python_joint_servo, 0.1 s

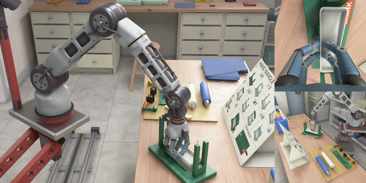R joints 78 42 97 2 41 -61, 414 -579 68, 2 0 -100, 95 -32 2, 0, tips 18 -5 146, 18 7 146, -18 7 146, -18 -6 145. Torso joints 404. Base. Camera -551 -1165 947, 68 55 -47, 63 -78 -1
arm.servo_j([1.360, 0.728, 1.689, 0.036, 0.716, -1.063])
arm.gripper.move(0.000)
arm.move_thumb(0.018, -0.005, 0.146)
arm.move_index(0.018, 0.007, 0.146)
arm.move_middle(-0.018, 0.007, 0.146)
arm.move_ring(-0.018, -0.006, 0.145)
torso.move(0.404)
base.move(0.000, 0.000, 0.000)

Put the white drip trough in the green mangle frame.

arm.servo_j([1.363, 0.731, 1.698, 0.046, 0.695, -1.074])
arm.move_thumb(0.018, 0.015, 0.134)
arm.move_index(0.018, -0.024, 0.126)
arm.move_middle(-0.018, -0.022, 0.128)
arm.move_ring(-0.018, 0.021, 0.129)
